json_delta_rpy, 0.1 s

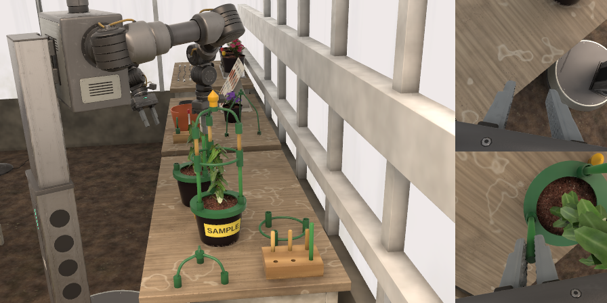R 460 -7 261, 0 0 -100, -87 -49 0, 11. L 369 341 221, 12 -49 -87, -97 -24 0, 40. Base. Camera -304 -1605 805, 44 83 -34, 88 -48 -4

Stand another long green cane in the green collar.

{"right": {"grip": 0.27}}
